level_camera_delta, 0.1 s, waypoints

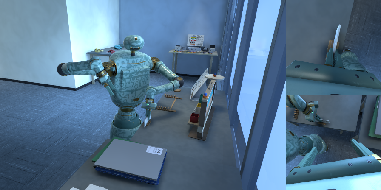R -201 434 1242, 47 88 3, 7 0 -100, 110. L 48 697 1355, -11 94 -33, -94 1 33, 4. Base. Camera 744, 1 35 94, 100 -2 0

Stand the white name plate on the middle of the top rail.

R500500500500500500500 L507452500500499500496 B500500500
